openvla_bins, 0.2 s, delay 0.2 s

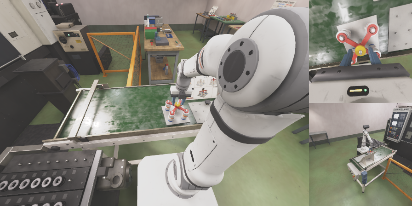R 144 1 636, 0 67 74, 100 0 0, 45. Base. Head -6 48. Camera 597, 0 -67 -74

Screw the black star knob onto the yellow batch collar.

130 120 120 128 127 127 118 128 128 128 128 128
